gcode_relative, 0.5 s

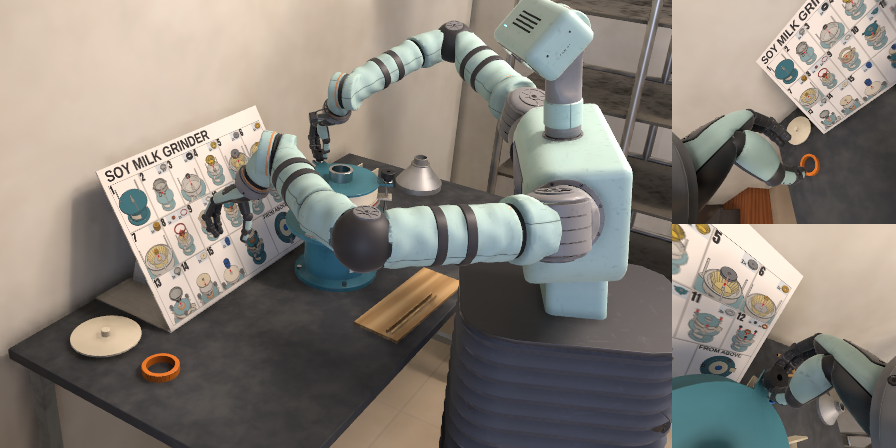R 524 -394 265, 0 1 -100, 53 -85 -1, 23, tips 9 20 104, 20 55 105, 5 56 106. L 621 83 288, 0 1 -100, -96 27 0, 39, tips 13 -13 104, 20 -65 106, 5 -65 105. Base. Camera 307 1327 978, 9 -88 -46, -99 -12 5

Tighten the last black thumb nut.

T1 G91 G1 X-1.0 Y-0.3 Z0.9 A-0.1 B-0.1 C-27.3 S26.2
T1 M100 (thumb) -5.4 -23.2 5.6
T1 M100 (index) 1.9 8.7 2.2
T1 M100 (middle) 1.0 14.5 4.9
T2 G91 G1 X-0.3 Y-0.1 Z0.2
M100 (base) -0.1 0.0 0.0
